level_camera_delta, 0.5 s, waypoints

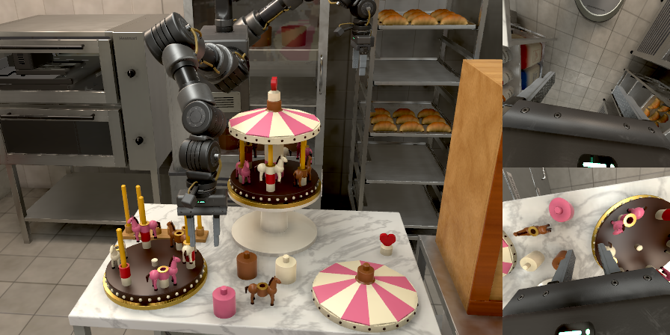R -120 617 986, 0 99 -10, -100 0 0, 44. L 378 392 1763, 0 100 0, -1 0 100, 110. Base. Camera 755, -1 40 92, 100 2 0

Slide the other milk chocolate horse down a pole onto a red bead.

R555499486482431494500 L500500500 B500500500
